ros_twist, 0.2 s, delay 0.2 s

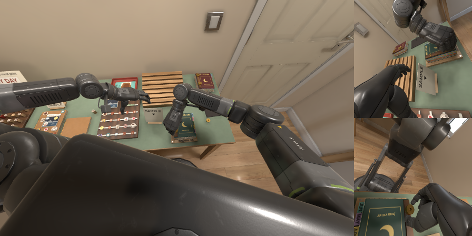R 281 101 79, 0 0 -100, -98 19 0, 16, tips 15 24 124, 15 69 126, 6 43 74, -10 40 66, -21 39 60. L 308 315 164, 0 -1 -100, -72 69 -1, 96, tips 15 23 116, 22 -117 117, 4 -117 119, -13 -118 115, -28 -113 96. Base. Head 17 62. Camera 53 24 670, 45 13 -88, 29 -96 0

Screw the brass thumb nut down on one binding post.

right_twist: {linear: {x: 0.000, y: 0.000, z: 0.000}, angular: {x: 0.00, y: 0.01, z: -0.06}}
right_gripper: {position: 0.009}
right_thumb: {thumb_x: 0.001, thumb_y: 0.008, thumb_z: 0.000}
right_index: {index_x: 0.000, index_y: 0.000, index_z: 0.000}
right_middle: {middle_x: 0.000, middle_y: 0.000, middle_z: 0.000}
right_ring: {ring_x: 0.000, ring_y: 0.000, ring_z: 0.000}
right_little: {little_x: 0.000, little_y: 0.000, little_z: 0.000}
left_twist: {linear: {x: 0.000, y: -0.002, z: 0.000}, angular: {x: 0.00, y: 0.00, z: 0.00}}
left_gripper: {position: 0.096}
left_thumb: {thumb_x: 0.000, thumb_y: 0.000, thumb_z: 0.000}
left_index: {index_x: 0.000, index_y: 0.000, index_z: 0.000}
left_middle: {middle_x: 0.000, middle_y: 0.000, middle_z: 0.000}
left_ring: {ring_x: 0.000, ring_y: 0.000, ring_z: 0.000}
left_little: {little_x: 0.000, little_y: 0.000, little_z: 0.000}
cmd_vel: {linear: {x: 0.000, y: 0.000}, angular: {z: 0.00}}
head: {pan: 0.00, tilt: 0.00}
